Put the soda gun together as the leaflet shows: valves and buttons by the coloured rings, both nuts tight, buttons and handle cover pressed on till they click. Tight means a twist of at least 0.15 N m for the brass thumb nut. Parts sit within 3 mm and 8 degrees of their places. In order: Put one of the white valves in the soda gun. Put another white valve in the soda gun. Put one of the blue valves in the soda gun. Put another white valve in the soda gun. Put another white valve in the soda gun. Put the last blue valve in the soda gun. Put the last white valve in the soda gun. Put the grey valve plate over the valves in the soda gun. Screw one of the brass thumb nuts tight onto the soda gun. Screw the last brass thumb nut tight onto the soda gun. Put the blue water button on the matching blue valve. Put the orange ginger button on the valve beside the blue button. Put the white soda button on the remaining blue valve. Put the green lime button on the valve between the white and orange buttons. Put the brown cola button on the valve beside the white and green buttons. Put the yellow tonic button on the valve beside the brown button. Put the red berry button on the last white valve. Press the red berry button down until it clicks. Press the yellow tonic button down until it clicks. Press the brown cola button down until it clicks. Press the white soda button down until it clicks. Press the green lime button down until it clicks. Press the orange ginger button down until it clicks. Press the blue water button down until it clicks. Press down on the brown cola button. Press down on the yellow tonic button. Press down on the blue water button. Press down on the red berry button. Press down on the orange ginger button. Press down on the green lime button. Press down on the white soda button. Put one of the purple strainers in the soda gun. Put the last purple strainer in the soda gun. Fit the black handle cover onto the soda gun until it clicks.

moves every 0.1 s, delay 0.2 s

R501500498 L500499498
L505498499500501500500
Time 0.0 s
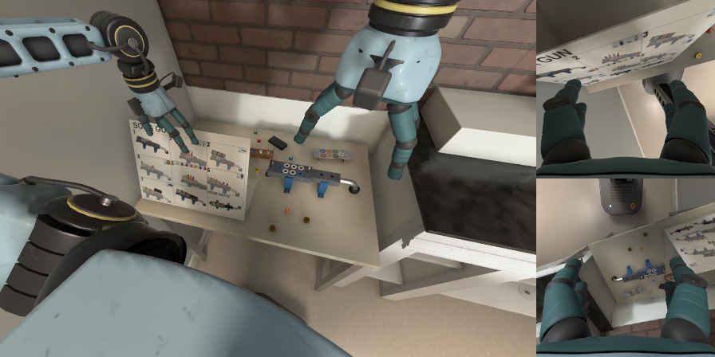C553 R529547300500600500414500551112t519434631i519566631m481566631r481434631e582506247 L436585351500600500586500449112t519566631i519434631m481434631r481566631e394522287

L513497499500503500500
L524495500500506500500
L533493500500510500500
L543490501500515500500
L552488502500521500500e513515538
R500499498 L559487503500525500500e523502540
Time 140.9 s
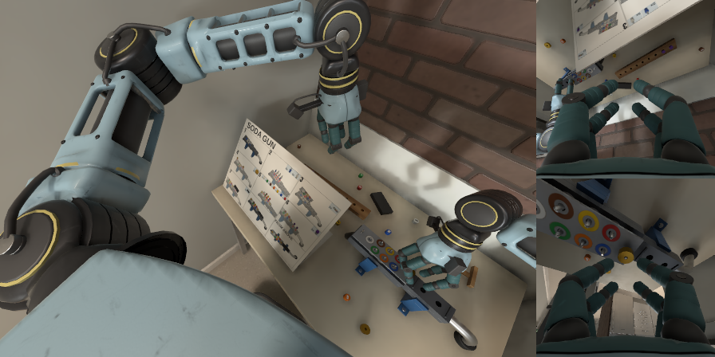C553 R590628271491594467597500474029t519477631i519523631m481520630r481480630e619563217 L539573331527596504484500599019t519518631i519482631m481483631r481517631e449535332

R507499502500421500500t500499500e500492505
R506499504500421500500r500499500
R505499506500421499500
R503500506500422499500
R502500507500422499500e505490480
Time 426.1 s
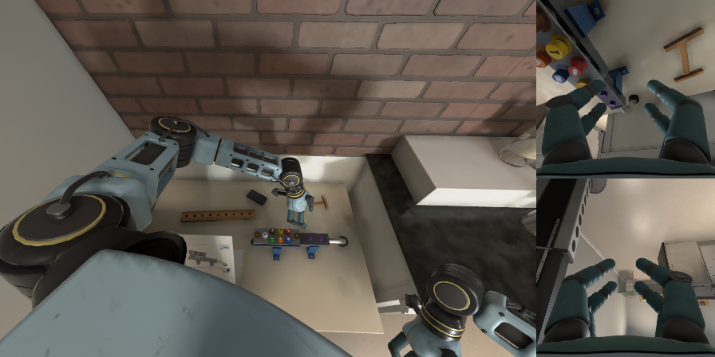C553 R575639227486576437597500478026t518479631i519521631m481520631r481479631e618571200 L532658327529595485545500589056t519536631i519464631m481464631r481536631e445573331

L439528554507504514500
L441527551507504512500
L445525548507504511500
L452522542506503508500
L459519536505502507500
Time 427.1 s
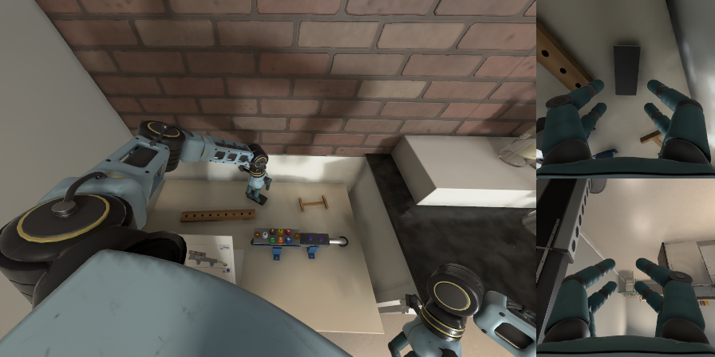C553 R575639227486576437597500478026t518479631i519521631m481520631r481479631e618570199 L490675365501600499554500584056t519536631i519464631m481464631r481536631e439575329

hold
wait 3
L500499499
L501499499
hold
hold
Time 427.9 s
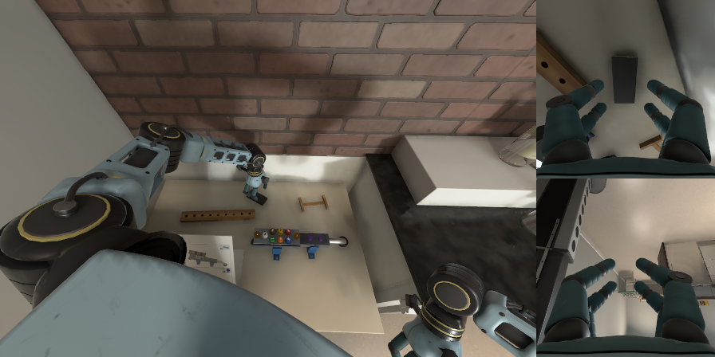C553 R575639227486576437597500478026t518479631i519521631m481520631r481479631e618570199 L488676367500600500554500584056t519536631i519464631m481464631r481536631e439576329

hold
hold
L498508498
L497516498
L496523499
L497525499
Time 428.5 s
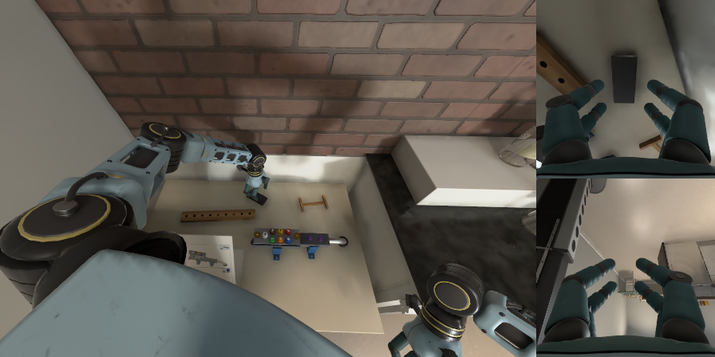C553 R575639227486576437597500478026t518479631i519521631m481520631r481479631e618570199 L489677367500600500554500584056t519536631i519464631m481464631r481536631e439576329

L497523499
L498520498
L499515499
L500511499
L500507499
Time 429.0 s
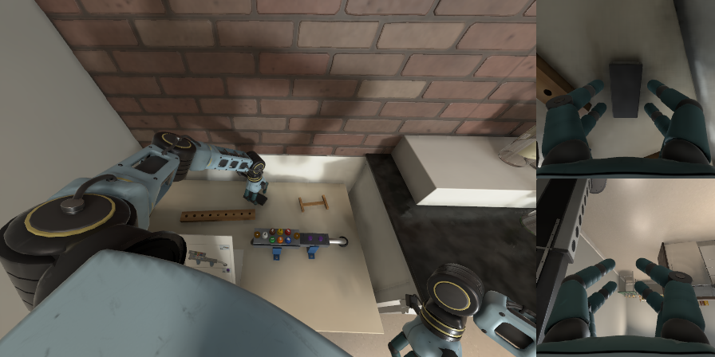C553 R575639227486576437597500478026t518479631i519521631m481520631r481479631e618570199 L488686366500600500554500584056t519536631i519464631m481464631r481536631e443581327

hold
hold
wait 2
Lt500495500i500505500m500505500r500495500
hold
Lt500495500i500505500m500505500r500495500
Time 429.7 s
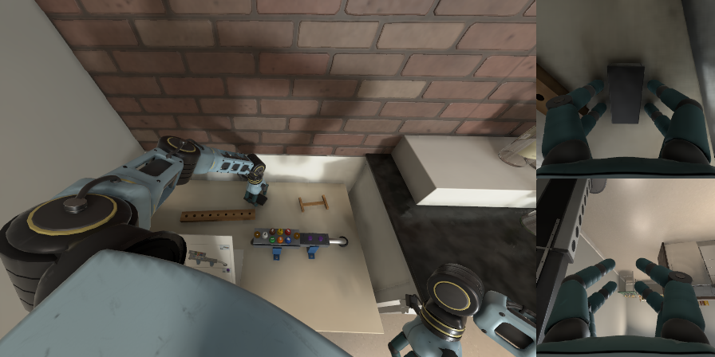C553 R575639227486576437597500478026t518479631i519521631m481520631r481479631e618570199 L488689366500600500554500584056t519536631i519464631m481464631r481536631e445583326

L499499499t500495500i500505500m500505500r500495500
Lt500495500i500505500m500505500r500495500
Lt500495500i500505500m500505500r500495500
Lt500495500i500505500m500505500r500495500
Lt500499500i500501500m500501500r500499500
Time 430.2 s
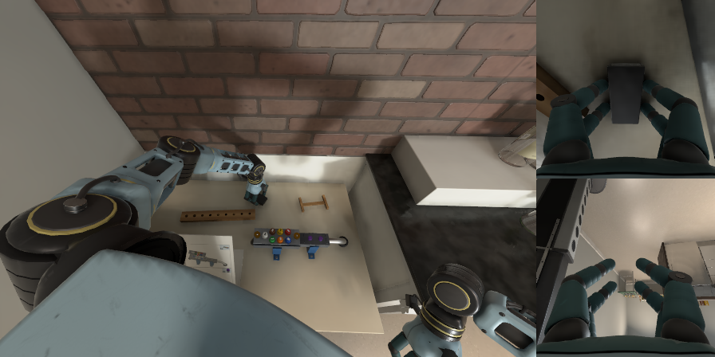C553 R575639227486576437597500478026t518479631i519521631m481520631r481479631e618570199 L488689366500600500554500584042t519528631i519471631m481471631r481529631e445583326

Lt500487496i500522494m500521494r500479494
Lt500473489i500540481m500540481r500460481
Lt500465482i500550468m500550468r500450468
hold
Lr500452468
Lt499468484i500550468
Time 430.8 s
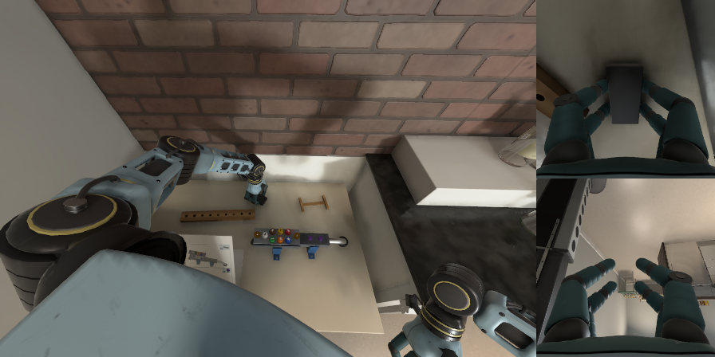C553 R575639227486576437597500478026t518479631i519521631m481520631r481479631e618570199 L488689366500600500554500584035t519525630i519473631m481474631r481525631e445583326

hold
hold
L500492499
L501484498
L506474494500498501500e491481507
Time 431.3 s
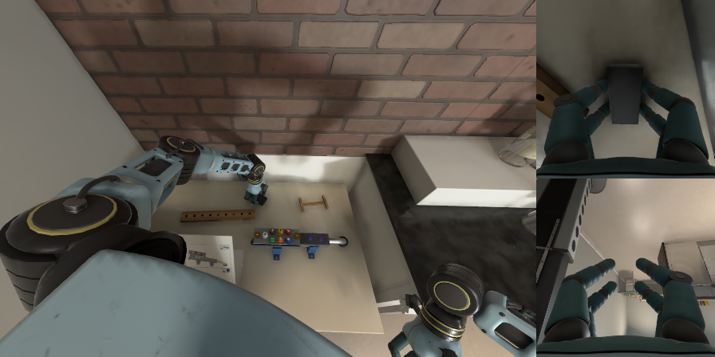C553 R575639227486576437597500478026t518479631i519521631m481520631r481479631e618570199 L488689366500600500554500584035t518524630i519473631m481474631r481524631e445583326

L513467487500496501500
L525463477500492500500
L536462468500490500500
L547464460500487500500
L553466455499485500500
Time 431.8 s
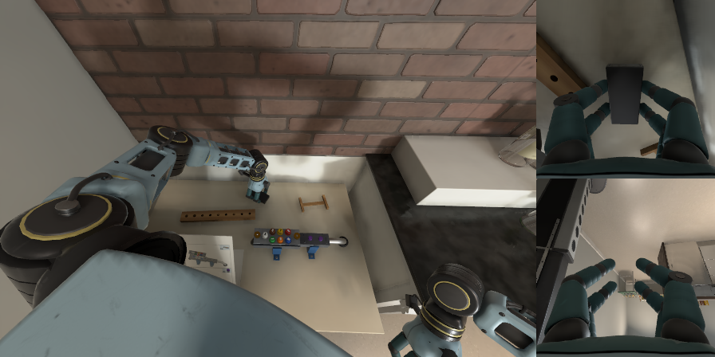C553 R575639227486576437597500478026t518479631i519521631m481520631r481479631e618570199 L491680364500600500551500586035t518524630i519473631m481474631r481524631e442577329

L556468452499483500500
L557469450499482500500
L558472449500481500500e535495503
L558475449500481500500e541497501
L558479450500483500500
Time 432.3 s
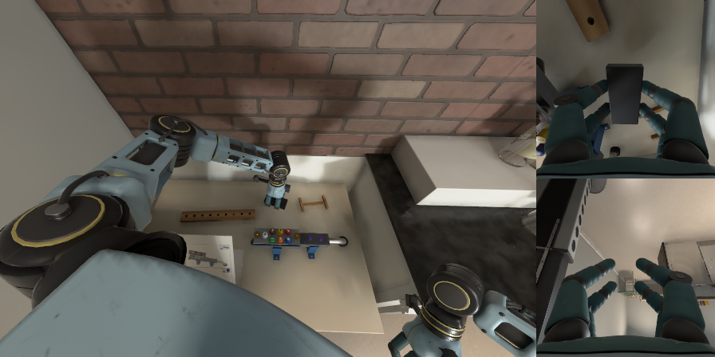C553 R575639227486576437597500478026t518479631i519521631m481520631r481479631e618571200 L508668349500600500536500593035t518524630i519473631m481474631r481524631e447573331

L556484451500485500500
L551489456500487500500
L544494461500490499500
L534497469499493499500
L525498476499495499500
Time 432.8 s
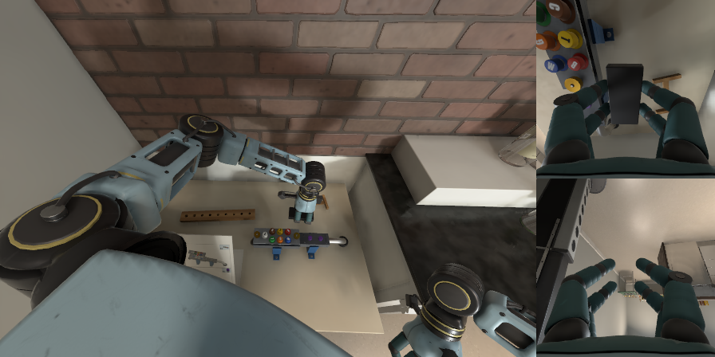C553 R575639227486576437597500478026t518479631i519521631m481520631r481479631e618570200 L533659328499600501511499599035t518524630i519473631m481474631r481524631e463572330

L515499485
hold
hold
hold
hold
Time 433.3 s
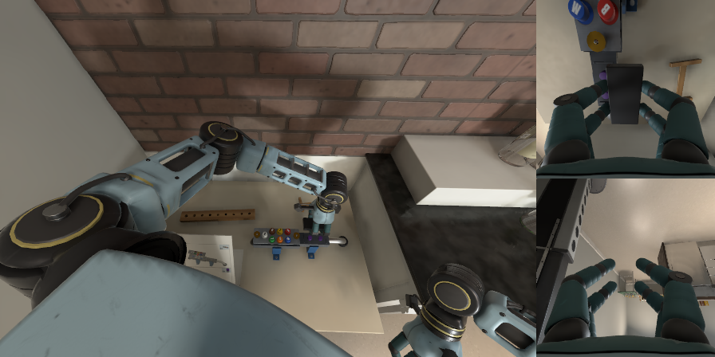C553 R574639227486576437597500478026t518479631i519521631m481520631r481479631e618570200 L543658319499600500504500600035t518524630i519473631m481474631r481524631e472574327

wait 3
L497499500
hold
Lt501468485i499550467m499549467r499453469
hold
hold
L498500495
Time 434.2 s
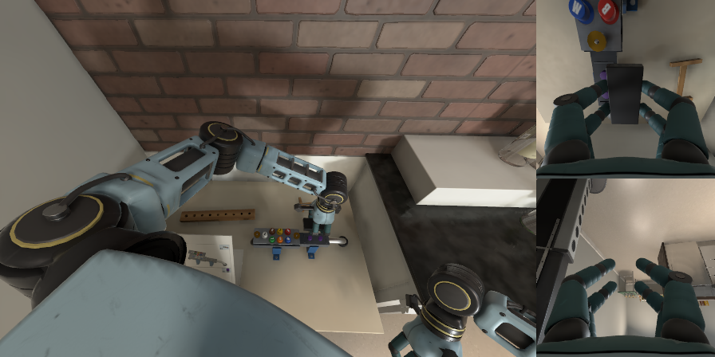C553 R575639227486576437597500478026t518479631i519521631m481520631r481479631e618570200 L543658319500600500504500600035t519524630i519473631m481474631r481525631e472574327

L498501490
L498502484
L497503480500501500500
L497504480
L497505482
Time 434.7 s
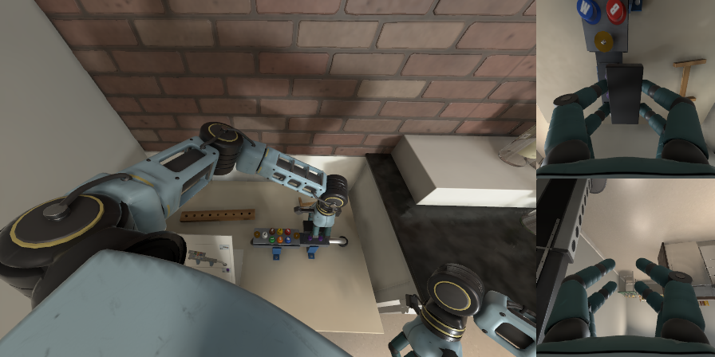C553 R575639227486576437597500478026t518479631i519521631m481520631r481479631e618570199 L543659316500600500504500600035t519524630i519473631m481474631r481525631e472575327

L498506487
L498507492
L499509496
L499511498
L499512499
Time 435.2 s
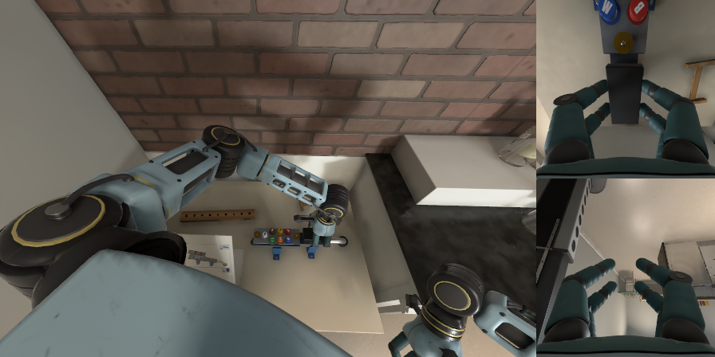C553 R575639227486576437597500478026t518479631i519521631m481520631r481479631e618570200 L542661311499600500505500600035t519524630i519473631m481474631r481525631e473576326

L498513499
L498512499
L498510499
hold
L499503500
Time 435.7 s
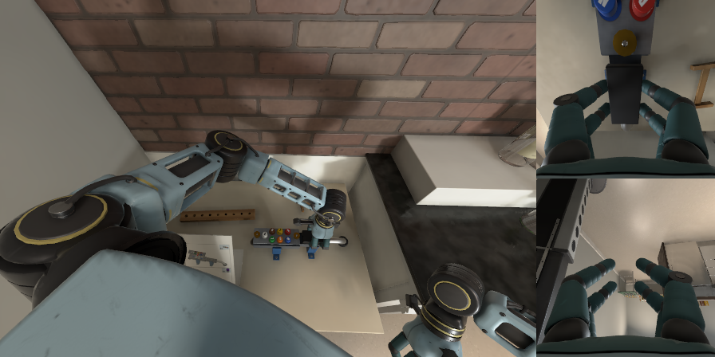C553 R575639227486576437597500478026t518479631i519521631m481520631r481479631e618570200 L542666310499600500505500600035t519524630i519473631m481474631r481525631e474579325

hold
hold
hold
L499503500
L499506500501500501500
L499508500
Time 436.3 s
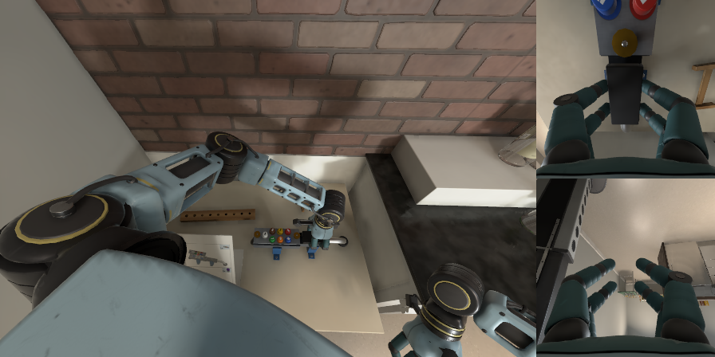C553 R575639227486576437597500478026t518479631i519521631m481520631r481479631e618570200 L542667311500600499505501600035t519524630i519473631m481474631r481525631e474579325

L499510500
L499511500
L499512500t499467483i500549468m500548469
L499512500
hold
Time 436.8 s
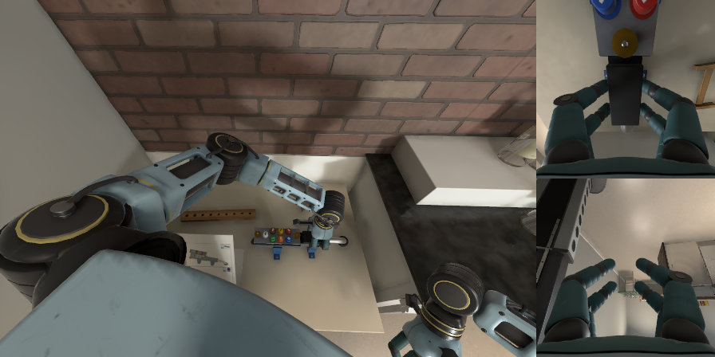C553 R575639228486576437597500478026t518479631i519521631m481520631r481479631e619571201 L543668311501600500505500600034t519524630i519474631m481474630r481525630e475580325

hold
L499508500
L499504500
L499501500
L499499500
L499499500
L498499500
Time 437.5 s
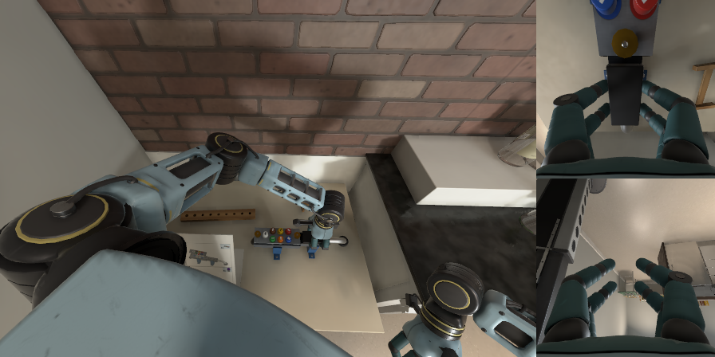C553 R575639228486576437597500478026t518479631i519521631m481520631r481479631e619571200 L543667311501600500505500600034t518524630i519474631m481474630r481525630e475580325

hold
hold
hold
hold
L498499500
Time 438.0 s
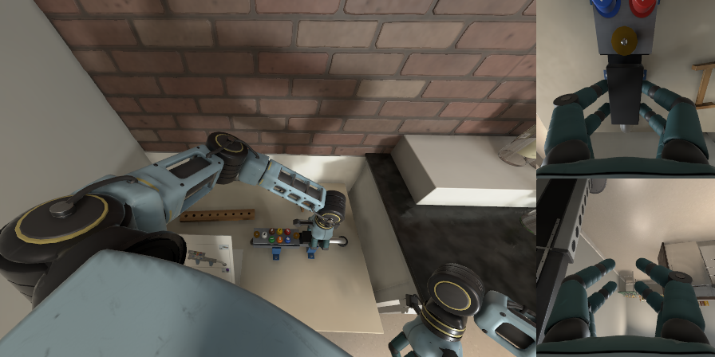C553 R574639227486576437597500478026t518479631i519521631m481520631r481479631e618570200 L542667311500600500505500600034t518524630i519474631m481474630r481525630e474579324

hold
L497498500
hold
L497498500
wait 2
L498498500
L498496500
L498494500
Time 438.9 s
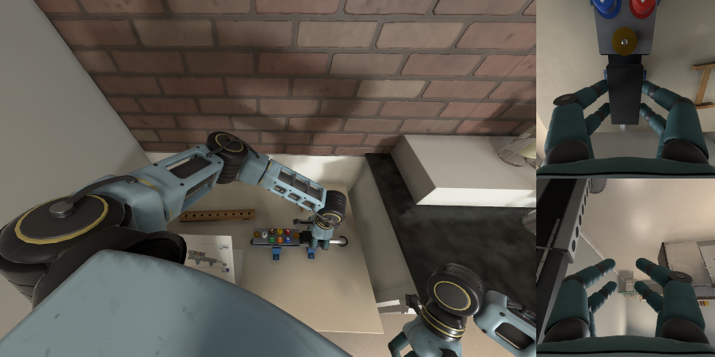C553 R574639227486576437597500478026t518479631i519521631m481520631r481479631e618570200 L542667310499600500505500600034t518524630i519474631m481474630r481525630e474579324

L498493500
L498492499
L499491499
L499491499
L499491499
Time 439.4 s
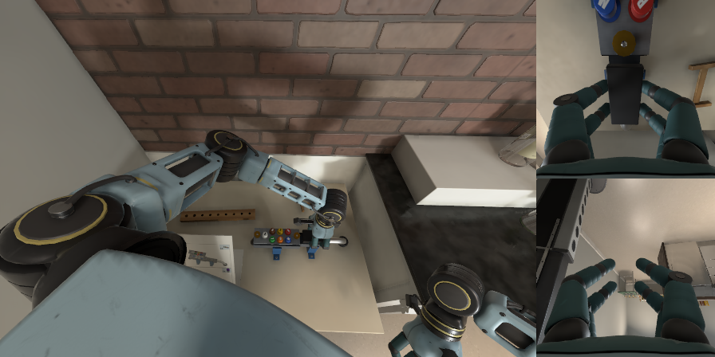C553 R575639227486576437597500478026t518479631i519521631m481520631r481479631e618570200 L542665311499600500505500600034t518524630i519474631m481474630r481525630e474578325

hold
hold
hold
hold
L500502500499499500500
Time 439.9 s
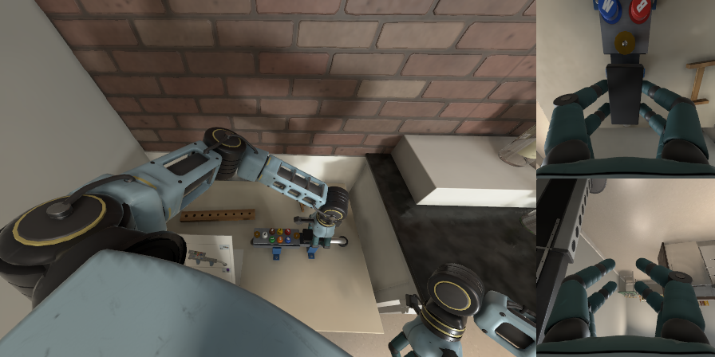C553 R575639227486576437597500478026t518479631i519521631m481520631r481479631e618570200 L542662310499600500505500600034t518524630i519474631m481474630r481525630e473577326

L500506500499499501500
L500508500
L500509500
L499509500
L499508500
L498508500
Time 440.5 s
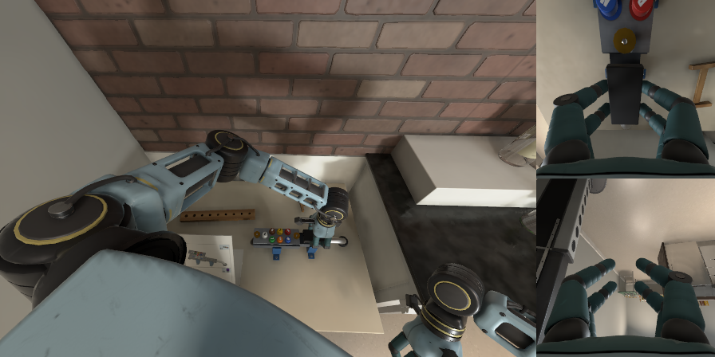C553 R575639227486576437597500478026t518479631i519521631m481520631r481479631e618570200 L543665311498600499504501600034t518524630i519474631m481474630r481525630e474578325

L498507500
L498507500
L498508499
L499508500
L498509500e504502497
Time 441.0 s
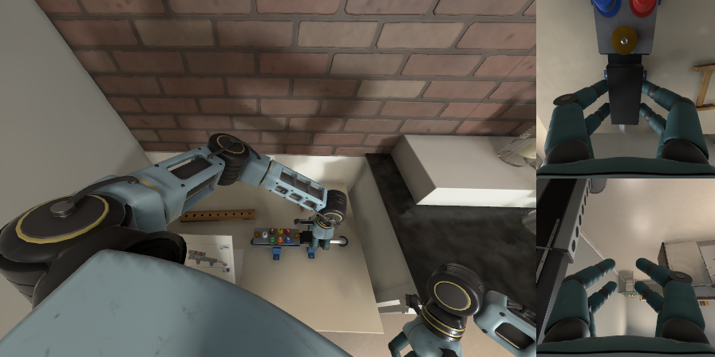C553 R575639227486576437597500478026t518479631i519521631m481520631r481479631e618570200 L543668311498600499504501600034t518524630i519474631m481474630r481525630e475580324

L498511500e504502497
L498512500
hold
hold
hold
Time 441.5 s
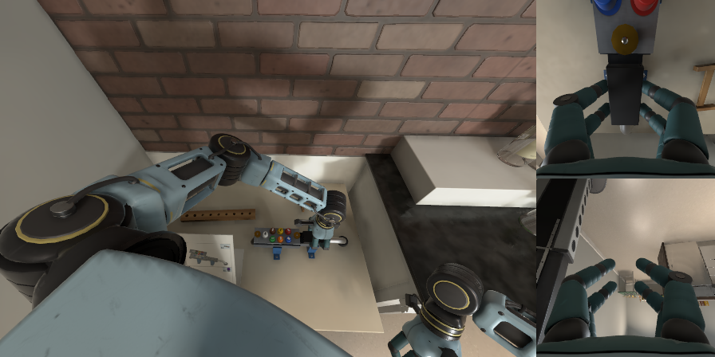C553 R575640228486576437597500478026t518479631i519521631m481520631r481479631e619571201 L543668311499600499504501600034t518524630i519474631m481474630r481525630e476580324

L498507500
L498504500
L498501500
L498499500
L498497500
hold
